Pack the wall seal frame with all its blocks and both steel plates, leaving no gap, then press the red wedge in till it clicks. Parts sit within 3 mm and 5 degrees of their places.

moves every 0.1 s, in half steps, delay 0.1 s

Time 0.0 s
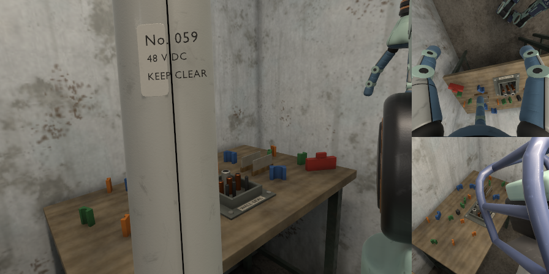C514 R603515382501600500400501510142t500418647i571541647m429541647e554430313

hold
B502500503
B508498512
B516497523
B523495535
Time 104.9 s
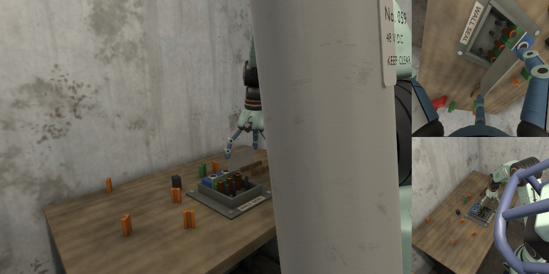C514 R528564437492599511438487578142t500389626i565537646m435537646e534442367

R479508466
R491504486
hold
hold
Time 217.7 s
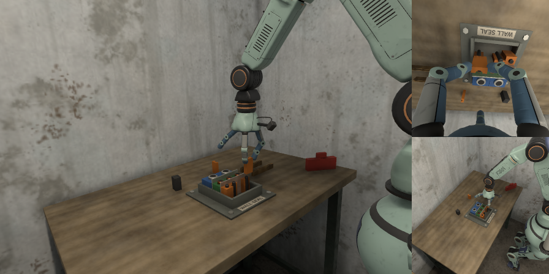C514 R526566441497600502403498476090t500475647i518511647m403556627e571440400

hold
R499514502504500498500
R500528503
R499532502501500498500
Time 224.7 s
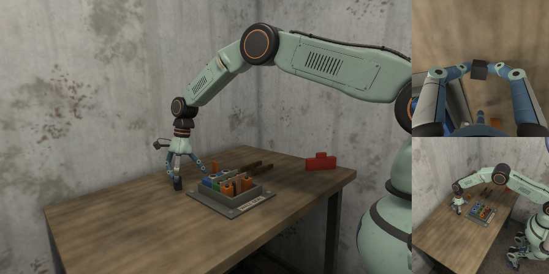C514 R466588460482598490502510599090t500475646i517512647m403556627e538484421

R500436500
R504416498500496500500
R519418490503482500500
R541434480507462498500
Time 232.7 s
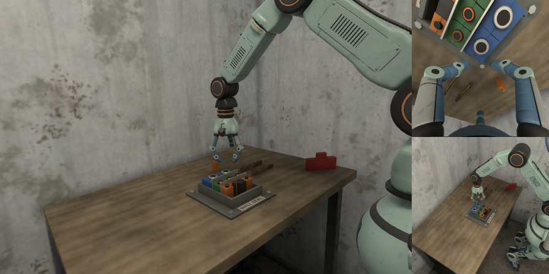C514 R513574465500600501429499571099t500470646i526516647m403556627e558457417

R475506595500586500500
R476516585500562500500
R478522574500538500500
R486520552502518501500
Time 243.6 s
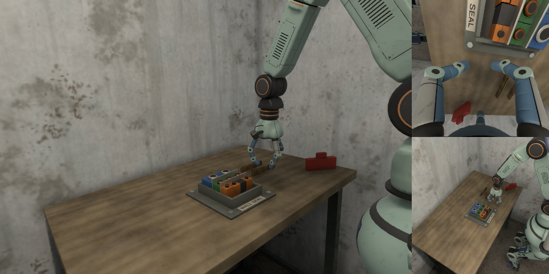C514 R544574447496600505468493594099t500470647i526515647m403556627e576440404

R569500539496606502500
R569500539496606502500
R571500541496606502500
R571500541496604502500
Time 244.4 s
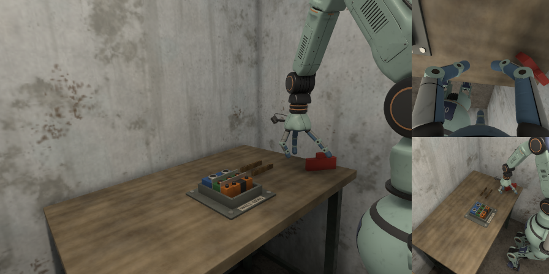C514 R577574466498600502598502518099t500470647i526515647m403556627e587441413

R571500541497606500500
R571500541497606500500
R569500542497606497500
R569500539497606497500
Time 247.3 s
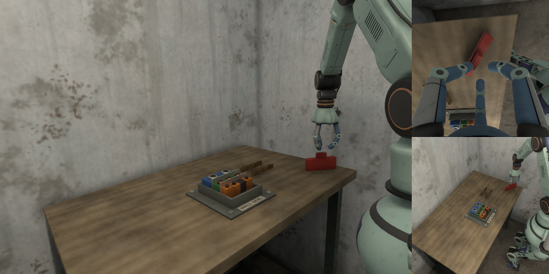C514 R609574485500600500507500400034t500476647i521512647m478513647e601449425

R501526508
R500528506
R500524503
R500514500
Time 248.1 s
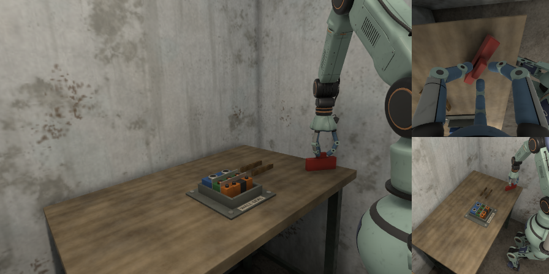C514 R609581487500600500507500400033t500476647i521512647m478512647e601453430

Rt500505500i495497500m505497500
hold
Rt500505500i495497500m505497500
Rt500505500i495497500m505497500
Rt500505500i495497500m505497500
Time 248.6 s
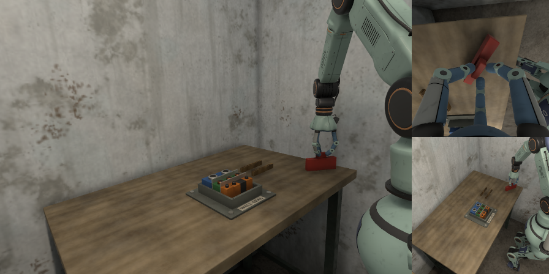C514 R609581487500600500507500400023t500481647i517510647m483510647e601453430

Rt500500499i499499500m505497500
Rt500499499i500499499m506496499
Rm507495499
Rm507496499
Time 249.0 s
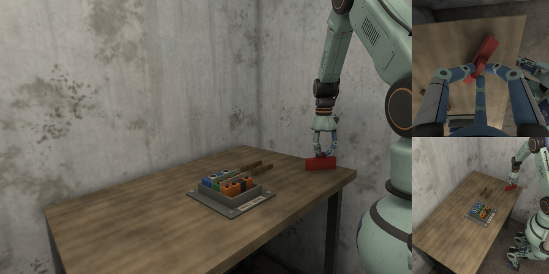C514 R609581487500600500507500400019t500480647i515509647m487508648e601453430

Rt500507497i490495495m510494494
Rt500523487i472484480m527484478
Rt500536476i460477462m537476459
Rt500539470i465477461m536475456
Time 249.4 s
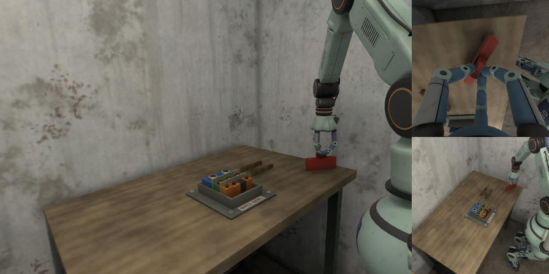C514 R609581487500600500507500400007t500482646i507506643m496506644e601453430

Rt500538471i465478460m534475458
Rt500536473m536475455
hold
Rt500535474
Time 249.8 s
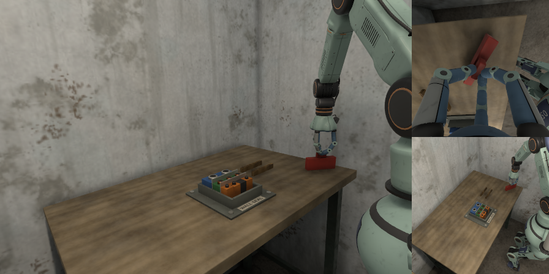C514 R609581487500600500507500400006t500484645i506507642m496507644e601453430

Rt500520489i480486483m522485481
Rt500501500i499500500m501500500
Rt500498500i502501500m498501500
Rt500496500i503502500m497502500
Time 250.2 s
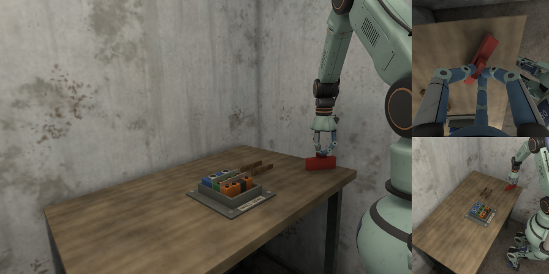C514 R609581487500600500507500400009t500482645i507507643m495508645e601453430

hold
Ri502501500
Rm499500500
hold
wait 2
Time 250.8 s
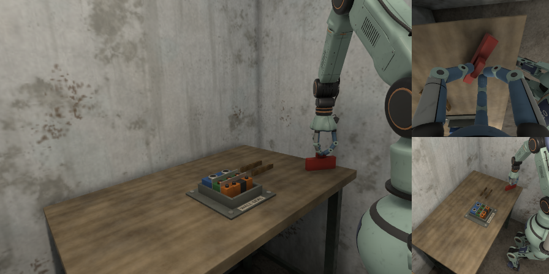C514 R609581487500600500507500400015t500478645i510509643m492509645e601453430

R500492500
R500482500
R500472500
R500466500i505501502m492503501
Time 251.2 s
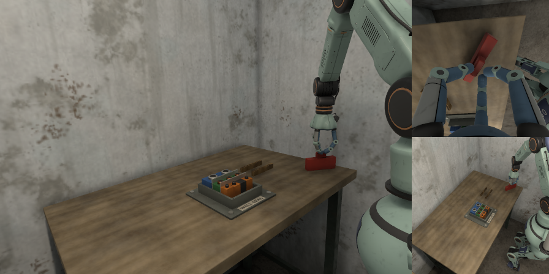C514 R609579487500600500507500400015t500479645i510509643m492509645e601452429

R500470500t500500501i507502502m490502501
R500480500i508502503m490502502
R500488500t500499501
R500496500i504501502
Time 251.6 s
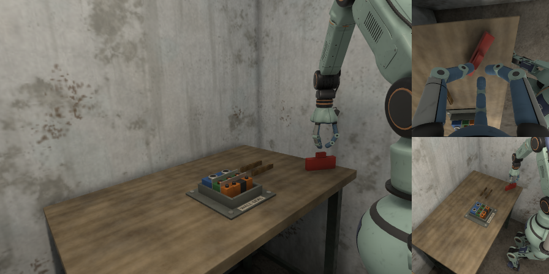C514 R609573487500600500507500400024t500478646i515511645m484511646e601449426

hold
Rm499500500
R500502500i501500500
R500508503
R500518506500498500500
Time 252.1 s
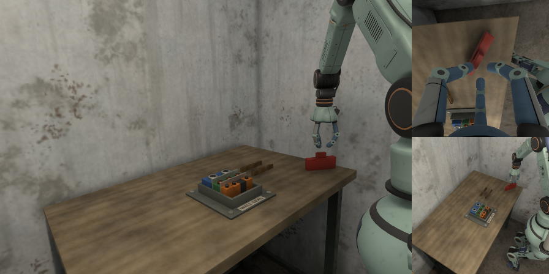C514 R609573487500600500507500400028t500478646i519511647m481511647e601449426

R500528506
R500534503500498500500
R502530501
R500522500
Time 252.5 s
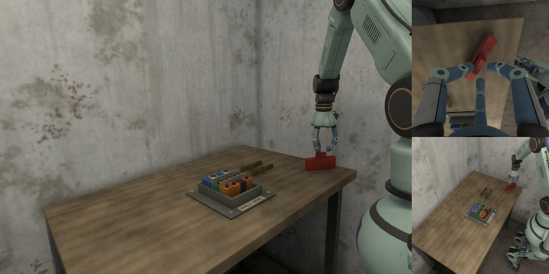C514 R609578488500600500509500400029t500478646i519511647m481511647e601452429

R500512500
hold
R500500500
hold
Rt500504500i496497500m504497500
hold
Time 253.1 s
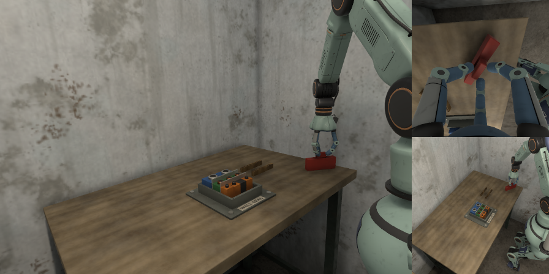C514 R609581488500600500509500400029t500478646i519511647m481511647e601454431

Rt500504500i495497500m504497500
Rt500504501i495497500m505497500
Rt500499500i497499500m505497500
Rt500499500i500500499m505497500
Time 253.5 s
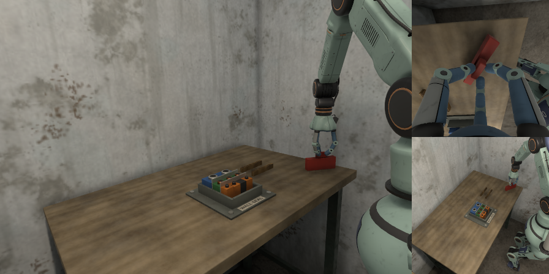C514 R609581488500600500509500400021t500481647i515509647m484509647e601454431

Rm506496499
Rm506496499
Rm506496499
Rm506496499
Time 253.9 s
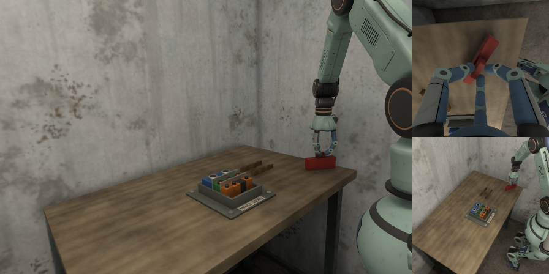C514 R609581488500600500509500400018t500479647i515509646m489507648e601454431

Rm507495499
Rt500517492i482490490m520487486
Rt500531481i466480472m534479466
Rt500541469i460476456m540474447
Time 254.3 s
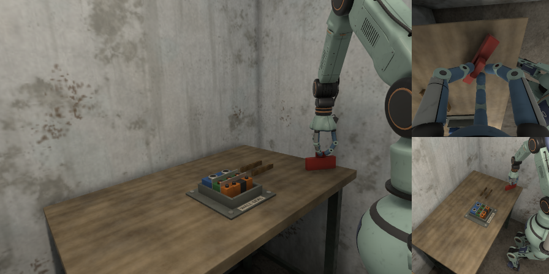C514 R609581488500600500509500400016t500479647i515509646m492506648e601454431

Rt500539470i465479461m536473451
Rm535473452
Rt500538472m535472453
Rt500537472
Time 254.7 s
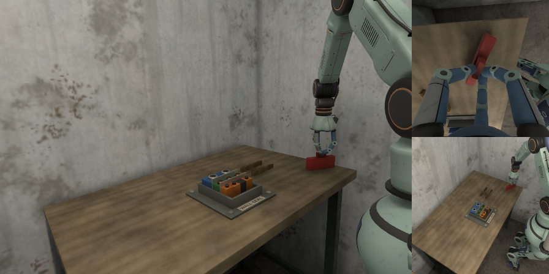C514 R609581488500600500509500400006t500483645i507506642m498506645e601454431

hold
Rt500530481i471482473m530478467
Rt500511495i489493493m512490491
Rt500499500i501500500m499500500
Rt500497500i503501500m497501500
Rt500496499i504502500m496502499
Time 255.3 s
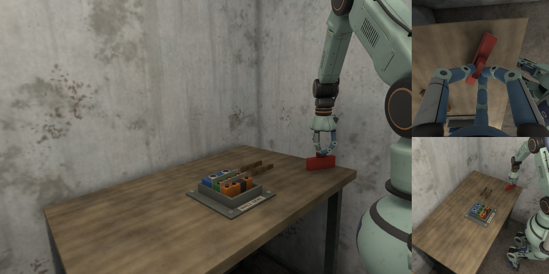C514 R609581488500600500509500400008t500481646i508506643m497507646e601454431

Rt500494500i506503502m487505500
Rt500494501i507503503m486504501
Rt500497501i507503503
Rt500503501i505502502m494501501
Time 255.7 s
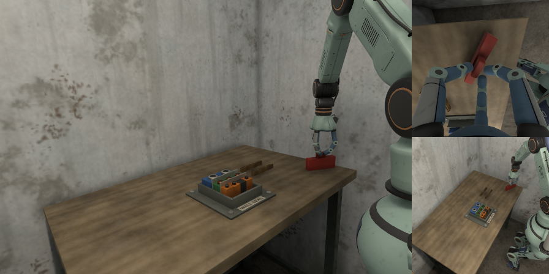C514 R609581488500600500509500400023t500475646i514509644m487511646e601454431

hold
Rt500503500i502501501m499499500
hold
hold
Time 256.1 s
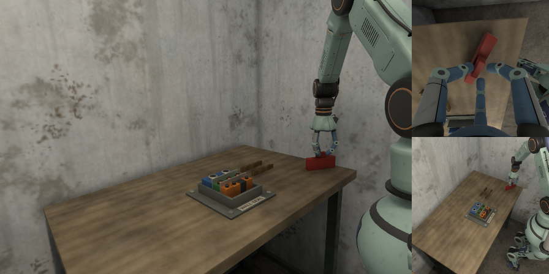C514 R609581488500600500509500400028t500478647i518511646m481512647e601454431

R500492500i501500500
R500482500
R500472500
R500468500
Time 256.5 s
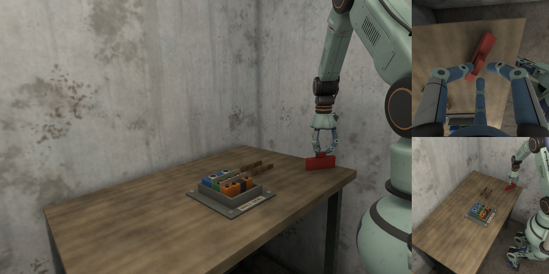C514 R609579488500600500509500400028t500478646i519511647m481511647e601453430

R500470500
R500478500
R500490500
hold
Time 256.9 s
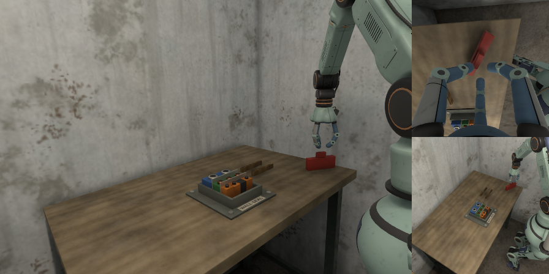C514 R609573488500600500509500400029t500478646i519511647m481511647e601450426

hold
R500508503500496500500
R502516504500494500500
R503526505500494500500
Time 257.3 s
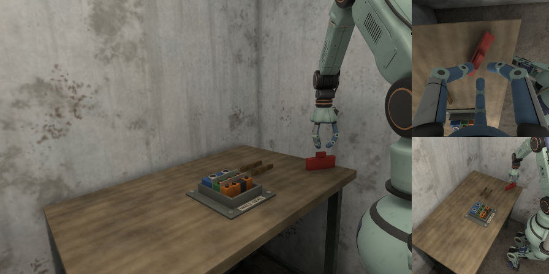C514 R609574488500600500510500401029t500478646i519511647m481511647e601450427

R503532505500494500500
R500528503
R500522500
hold
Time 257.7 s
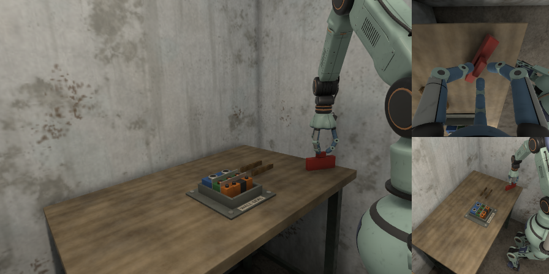C514 R609579489500600500514500401029t500478646i519511647m481511647e602453430

hold
R500500500
hold
Rt500504500i496498500m505497500
hold
Rt500504500i496498500
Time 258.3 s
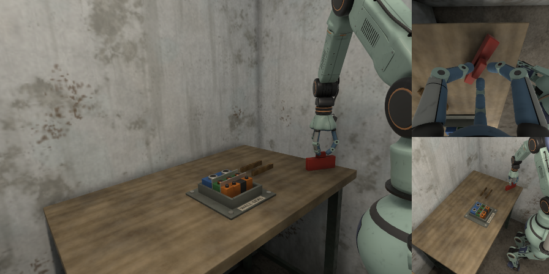C514 R609581489500600500514500401028t500478646i519511647m481511647e602454431

Rt500504500i496497500m505497499
Rt500499500i496497500m505496499
Rt500499500i498499500m505496499
Ri500500499m505496500
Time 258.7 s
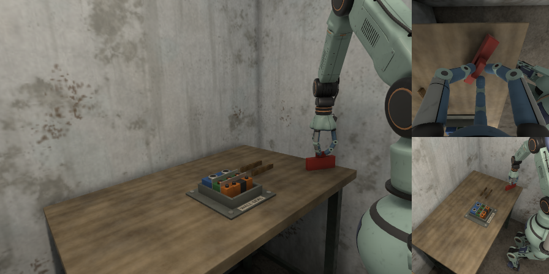C514 R609581489500600500514500401019t500481647i514508647m486509647e602454431

Rm505497500
Rm506496499
Rm507495499
Rm507495499
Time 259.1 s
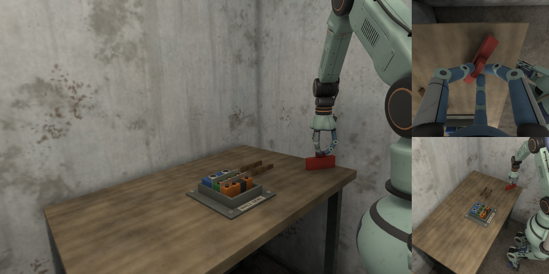C514 R609581489500600500514500401017t500479647i515509646m490507648e602454431

Rt500509496i492495496m511492493
Rt500525487i473484481m528482475
Rt500537474i462478462m539476453
Rt500539471i464479460m538474449
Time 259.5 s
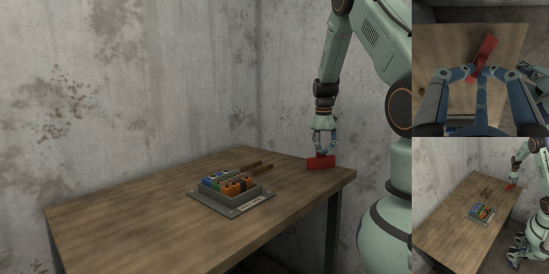C514 R609581489500600500514500401007t500481646i508505643m497506646e602454431

Rm537474451
Rt500537473i465478461
hold
hold
R500484500
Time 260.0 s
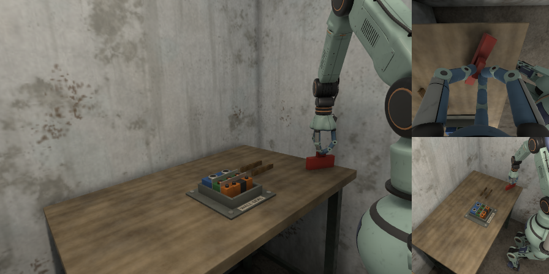C514 R609581489500600500514500401006t500483645i507506642m498507645e602454431

R500464500
R498436499500498500500
R495416496500494500500
R479420487500474500500
